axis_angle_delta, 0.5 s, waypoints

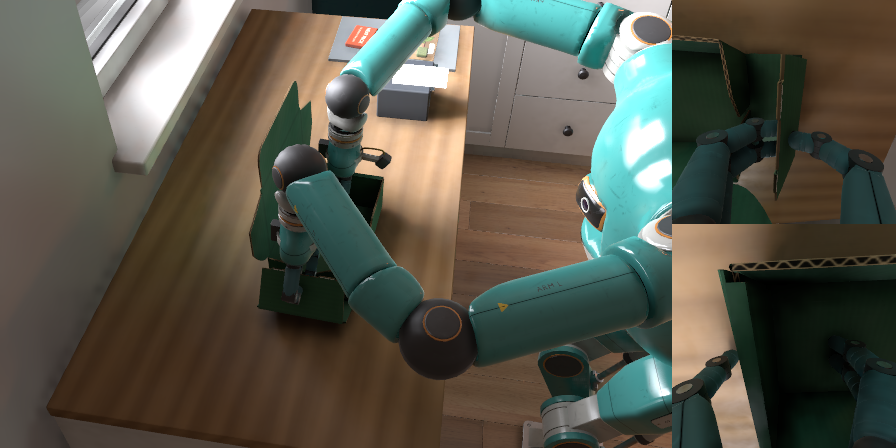R 570 -84 20, 4 0 -100, 6 100 0, 99, tips 0 -59 146, 12 56 147, -12 59 147. L 593 183 72, 4 6 -100, 6 100 6, 1, tips 0 13 129, 12 -5 131, -12 -5 131. Base. Camera 403 896 951, 13 -70 -71, -99 -17 -1

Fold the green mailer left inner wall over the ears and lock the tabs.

right position: -0.1 -0.3 -1.7; rotation: -0.99 0.05 -0.10 3.5; gripper: 9.9; thumb: 0.0 0.0 0.0; index: 0.0 0.1 0.2; middle: 0.0 0.0 0.0
left position: -0.2 -7.3 2.6; rotation: 0.90 -0.43 0.10 13.2; gripper: 0.0; thumb: 0.0 -0.6 -0.3; index: 0.0 0.4 -0.3; middle: 0.0 0.6 -0.4
base: 0.0 0.0 0.0
